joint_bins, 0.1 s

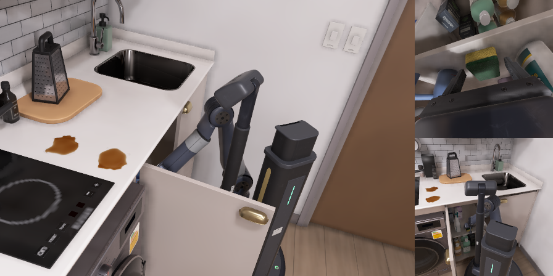R joints -73 28 114 -56 17 80, 236 397 35, 37 37 -85, -71 71 0, 91. Torso joints 118. Camera -806 841 1123, 68 -50 -54, -51 -85 15

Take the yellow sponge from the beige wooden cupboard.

130 131 126 127 127 128 211 128
